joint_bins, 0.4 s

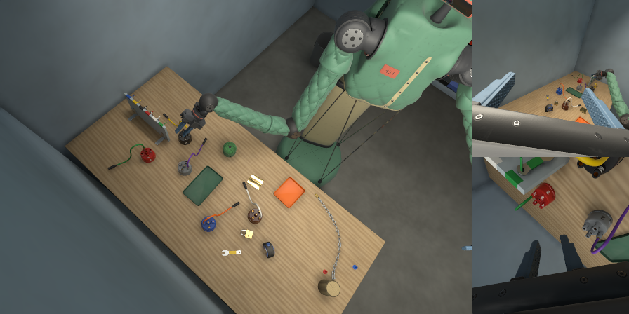R joints 20 3 65 110 6 -77 -95, 537 -829 1009, 58 -48 -66, -20 70 -69, 33. L joints 41 39 -14 98 114 -64 130, 842 264 1396, 28 -96 -7, -96 -27 -6, 110. Torso joints 882. Camera 1075 -486 2239, -38 -4 -93, -30 95 8

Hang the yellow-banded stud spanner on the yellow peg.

115 123 74 132 80 136 101 77 128 128 128 128 128 128 128 255 128
